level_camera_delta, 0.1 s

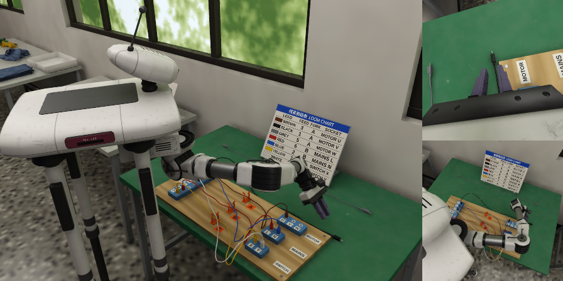R 410 986 1153, 45 77 -46, -71 0 -70, 21. Base. Camera 1080, -2 48 88, 100 5 0

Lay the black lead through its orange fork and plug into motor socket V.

R506518493500500500500 B500500500
